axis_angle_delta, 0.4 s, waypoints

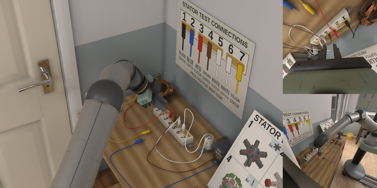R 510 -568 940, -18 -60 -78, 82 -53 22, 21. Camera -467 28 1859, 71 -37 -60, -47 -88 -2

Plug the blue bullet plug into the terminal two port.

position: -0.6 4.2 0.4; rotation: -0.34 -0.68 -0.64 37.9
